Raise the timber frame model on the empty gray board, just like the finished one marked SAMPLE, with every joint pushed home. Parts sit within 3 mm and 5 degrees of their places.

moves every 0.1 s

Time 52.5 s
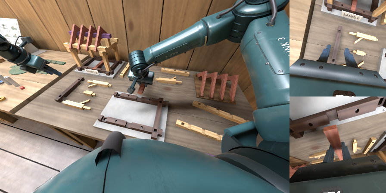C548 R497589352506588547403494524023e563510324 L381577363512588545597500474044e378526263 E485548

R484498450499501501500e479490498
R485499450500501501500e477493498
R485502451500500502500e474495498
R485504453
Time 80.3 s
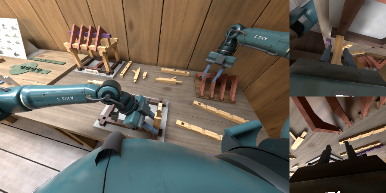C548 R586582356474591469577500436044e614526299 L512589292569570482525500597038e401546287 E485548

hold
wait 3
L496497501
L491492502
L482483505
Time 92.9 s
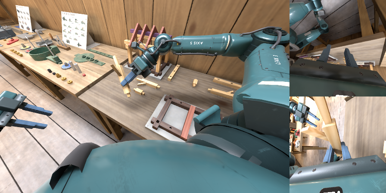C548 R475568331426562473515554583023e589529329 L411581295555582514475500597044e370539213 E470548

R467492483512491511500
R467492482512492511500
R466492482513492511500
R466492483513493511500
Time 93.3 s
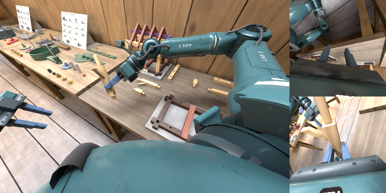C548 R460564323420555474496539592023e579528335 L411581295555582514475500597044e370539213 E470548

R466493482513493511500
R466494482514493511500e470489509
R466495483514494511500e467484507
R468498484513495510500e467482505
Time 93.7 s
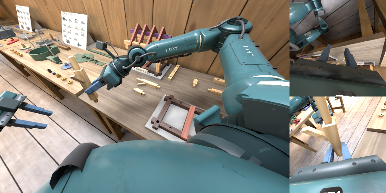C548 R445562315415546476482517597023e566524339 L411581295555582514475500597044e370539213 E470548

R472501486512495509500e469485503
R481503491509496507500e478495502
R489504494506498505500e487505502
R495502497e495506502
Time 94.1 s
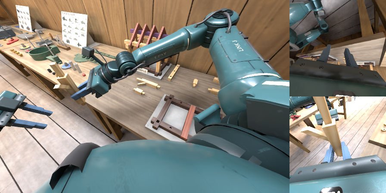C548 R436562311412540477475501597023e556521340 L411581295555582514475500597044e370539213 E470548

Re499503501
R500500501
hold
B500500499
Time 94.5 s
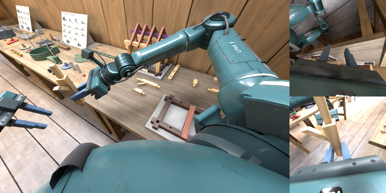C548 R435563310411540477475500597023e555522340 L411581295555582514475500597044e370539213 E470548

B499499491
B498498476
B497496460
B496495447
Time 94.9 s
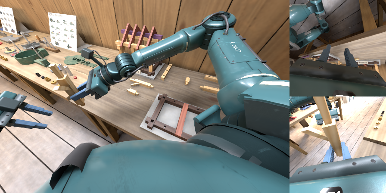C548 R436563310411540477475500597023e553522341 L411581295556582514475500597044e370539211 E470548

B496495438
B496495433
B495494432
B495494436
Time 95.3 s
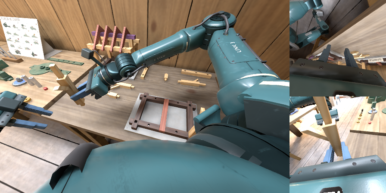C548 R436563310411540477475500597023e552522342 L411581295556582514475500597044e370539210 E470548

B496495444
B497497457
B498498473
B500499488
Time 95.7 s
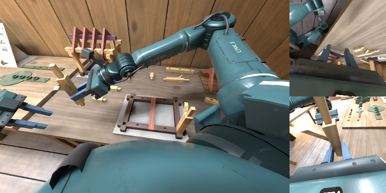C548 R436563310411540477475500597023e555522341 L411581295555582514475500597044e370539213 E470548

B501498490
B503495478
B505492461
B507490446
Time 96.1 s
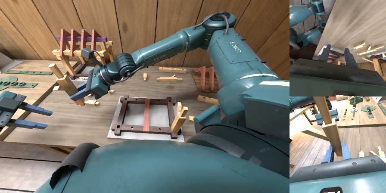C548 R436563310411540477475500597023e556522340 L411581295556582514475500597044e370539213 E470548

B508488436
B508487432
B508487433
B508487437
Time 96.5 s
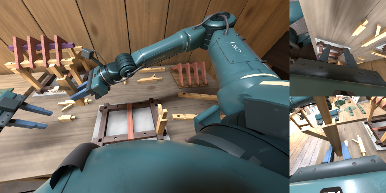C548 R436563310411540477475500597023e556522340 L411581295556582514475500597044e370539213 E470548

B507489445
B505492458
B503495474
B501498490
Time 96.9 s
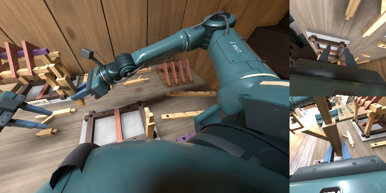C548 R436563310411540477475500597023e555522340 L411581295555582514475500597044e370539213 E470548

hold
hold
hold
hold
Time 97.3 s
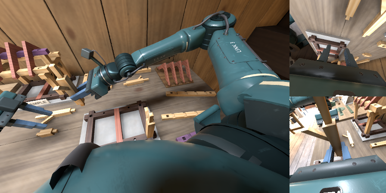C548 R436563310411540477475500597023e555522340 L411581295555582514475500597044e370539213 E470548

R500504500
R500509500
R499519500
R499527500
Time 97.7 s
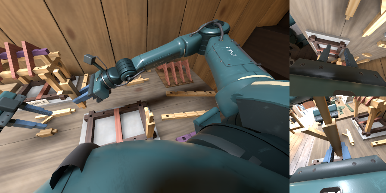C548 R435569310411540477475500597023e555527341 L411581295555582514475500597044e370539213 E470548

R499531500500499500500
R500529500
R500523499
R500513500
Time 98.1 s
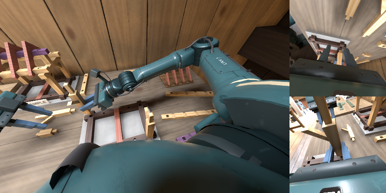C548 R435580310412540476474500597023e555538342 L411581295555582514475500597044e370539213 E470548

R500506500
hold
R500500500
hold
R500500500
R499503500
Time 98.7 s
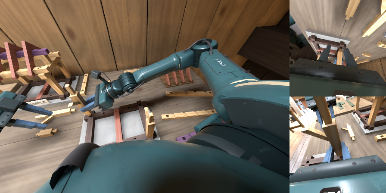C548 R435581310412540476474500597023e555540342 L411581295555582514475500597044e370539213 E470548

R499506500
R499510500
R499512500
R499513499
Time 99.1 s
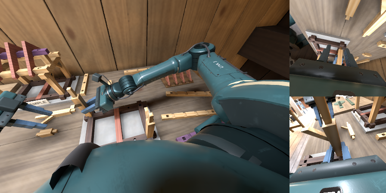C548 R434585310411540476474500597023e554543342 L411581295555582514475500597044e370539213 E470548

R500514499
R500510500
R501507500
R500504500
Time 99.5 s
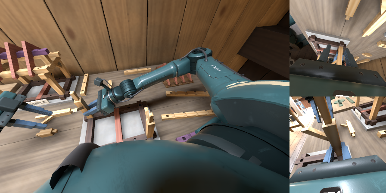C548 R434589310411540476474500597023e554547341 L411581295555582514475500597044e370539213 E470548

hold
hold
R500502500500499500515
R500501500
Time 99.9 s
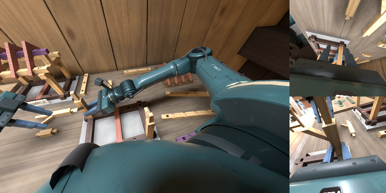C548 R434589310411539476474500596023e554546341 L411581295555582514475500597044e370539213 E470548

R500500500
hold
hold
hold
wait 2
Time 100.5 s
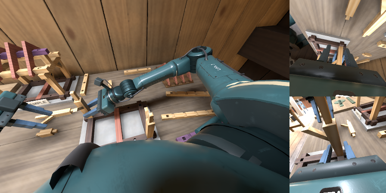C548 R434589310411539475473500596038e554546341 L411581295555582514475500597044e370539213 E470548

R504498501 L496501503
R510496502 L490502507
R518492505 L480504514
R525488507 L471507521
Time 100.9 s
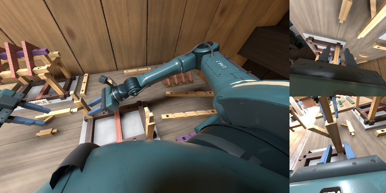C548 R439587311411539475473500596038e558542341 L406582299556582514475500597044e370539216 E470548

R523485506 L466510526
R516484504500500500506 L464512528
R510484503 L465514528
R505486502 L470517527
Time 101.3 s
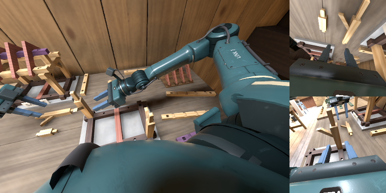C548 R447580314411539476474500596044e564528340 L391587310556582514475501597044e373541229 E470548

R502490500 L480518522500499501500
R501495499 L489518517
L496515511
L500510506
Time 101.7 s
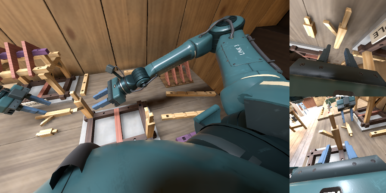C548 R447578313411540476473500596044e564524339 L386594318556582514475501597044e376544238 E470548

L501505502
hold
hold
hold
L503506501
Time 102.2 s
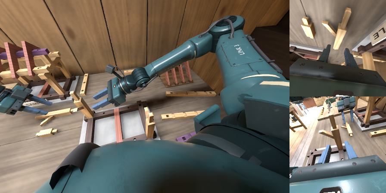C548 R447577313411540476473500596044e564524339 L386596318555582514474500597044e377545239 E470548

L508513502
L513520504
L516524504
L515522503
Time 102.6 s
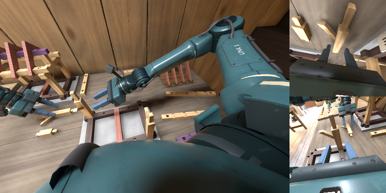C548 R447578313411540476473500596044e564524339 L390602320555582514474500597044e377548240 E470548

L511516502501500500460
L505508502501500500460
L501503501500500500460
hold
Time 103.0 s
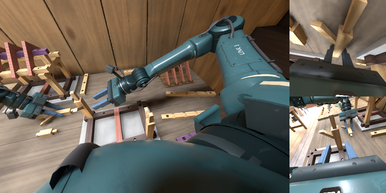C548 R447578313411540476473500596044e564524339 L394608321556582515474500597024e378551240 E470548

L500500500
hold
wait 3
L500495500
L500490499
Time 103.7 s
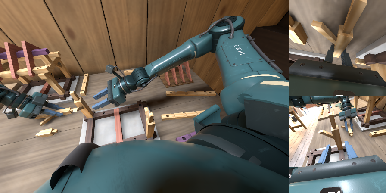C548 R447578313411540476473500596044e564524339 L394607320555582515474500597023e378550240 E470548

L501484499503504500500
L503482498506509500500
L506484496509512501500
L508487493511514501500
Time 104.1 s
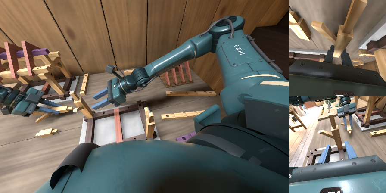C548 R447578313411540476473500596044e564524339 L395601319556581515485492599023e376548237 E470548

L509489491511515500500
L511490491511516500500
L511491491511515501500
L511491491512515501500
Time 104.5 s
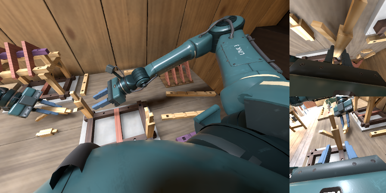C548 R447578313411540476473500596044e563524339 L400596315559579516511473596023e375548232 E470548

L511491490512515501500
L512492490512515501500
L511492490512515501500
L511493490512515501500
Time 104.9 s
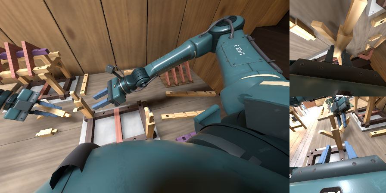C548 R447578313411540476473500596044e564524339 L405592311562577517532456584023e373548227 E470548

L512493490512514501500
L512494490512514501500e497497488
L512494490512514501500e498499489
L511493490512514501500e498500488
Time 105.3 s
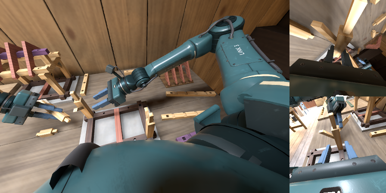C548 R447578313411540475473500596044e563524339 L410590307564575517547444568023e372548222 E470548

L512494489513514501500
L512494490513514501500
L512494490513514501500
L511494489513514502500
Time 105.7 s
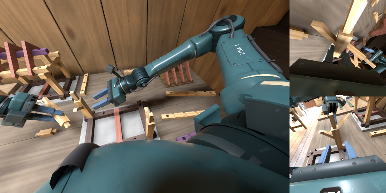C548 R447577313411540476473500596044e563524339 L415586302567572518562433541023e371549218 E470548

L512494489513514502500
L512494490513513501500
L512495490513513501500
L512495489513513501500
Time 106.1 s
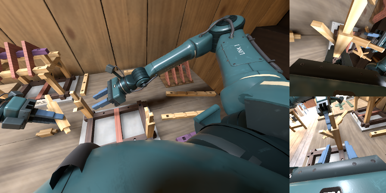C548 R447577313411540476473500596044e564524339 L421584297569570519569429514023e371549213 E470548

L512495489513513501500
L512495489514514501500
L512495490514513502500
L512496489514513502500
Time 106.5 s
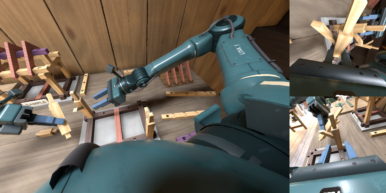C548 R447577313411540476473500596044e564524339 L426582292571568519571431485023e371550209 E470548

L512496489514513501500
L512496490514512501500
L512496490514512502500
L512496489514512502500
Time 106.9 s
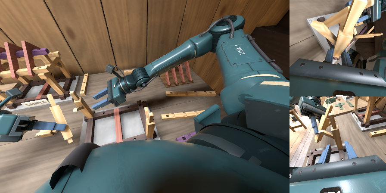C548 R447577313411540476473500596044e563524339 L431580288573566520567439458023e371550205 E470548

L512496489514512502500
L513496489514513502500
L513497489514513502500
L512497489514512501500
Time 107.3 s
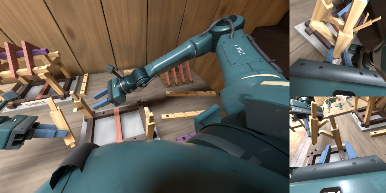C548 R447577313411540476473500596044e563524339 L436579283575563520558452434023e371551202 E470548

L512497489515512501500
L512498489515512502500
L512499489515511502500
L513499488515511502500
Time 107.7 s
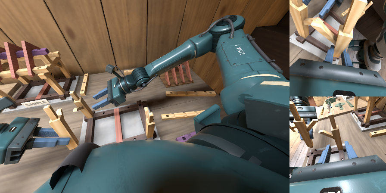C548 R447577313411540476473500596044e563524339 L441578278577561521547468418023e372551198 E470548

L513500489515511502500
L512502490515511502500
L510504491514511502500
L509506492513510501500
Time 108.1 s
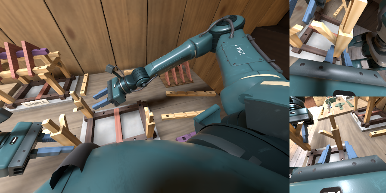C548 R447577313411540476473500596044e563524339 L447579274579558521531492405023e372551194 E470548

L506506494510508501500
L503505497507505501500
L501503499
hold
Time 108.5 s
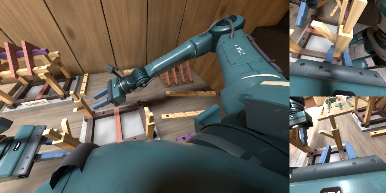C548 R447577313411540476473500596044e564524339 L448581272579557521525501403023e373552193 E470548

hold
L500503500
L500507499
L500511499
L499514500500500501500
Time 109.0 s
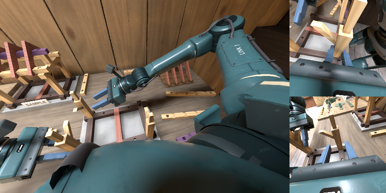C548 R447577313411540476473500596044e564524339 L448584272580557521525500403023e373553192 E470548

L500514500e500500500
L500513500
L499511500
L500508500
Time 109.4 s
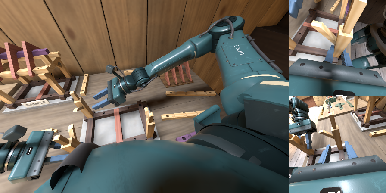C548 R447578313411540476473500596044e564524339 L448589272579557521525501403023e373554192 E470548

L500504500
hold
hold
L500503500500500501515
L500501500
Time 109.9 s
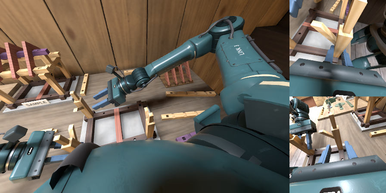C548 R447578313411540476473500596044e563524339 L448590272579557521525501403025e373554192 E470548

hold
L501498500500500500500
hold
hold
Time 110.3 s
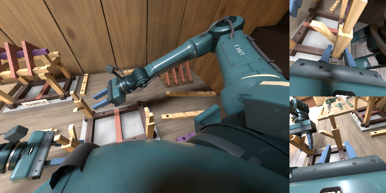C548 R447578313411540476473500596044e564524339 L448590272579558521525501403038e373554193 E470548

hold
hold
R502500498500500499500 L495497499
R506500495 L490493498
R513501495501500498500 L481487495499499500500
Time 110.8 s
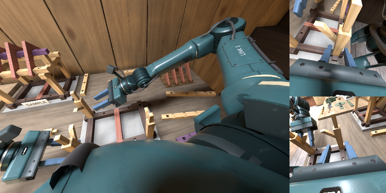C548 R448577312412540476473500596044e565525339 L446588272579558521525501403038e373553191 E470548

R519503497 L476483493496497501500
R522504506501500497500e506467491 L478485495491494502500
R524505517501500496500e499452488 L484490499487491502506
R522505523501499496500e497459488 L489494500488492502500
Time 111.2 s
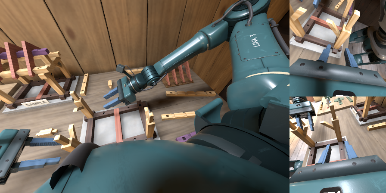C548 R459579316414545476473499596044e569514336 L436582270575563520535488407044e374547187 E470548

R519505525501499497500e505481492 L492495500490493502500
R517505525501499497500e513499495 L493496501492493502500
R517505527501500496500e517506496 L492496501491493502500
R514505525501500496500e514506497 L490495502489491503500
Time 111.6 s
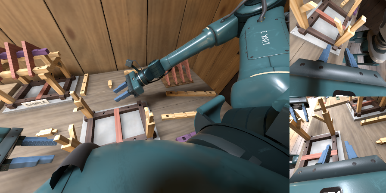C548 R467581328416550476472499596044e573510333 L433580270571568519546476414044e373546187 E470548

R508504515e506503499 L490495502489491503500
Re501501500 L494497501493494501500
L498499500498498500500
hold
hold
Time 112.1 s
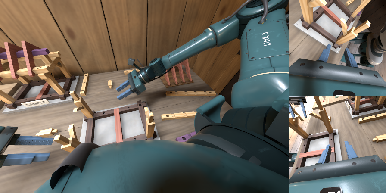C548 R468582330417551476472499596044e575511333 L431579270568571518552470420044e373545188 E470548

L496496499
L491491498
L484484496499499501500
L479479494497497501500
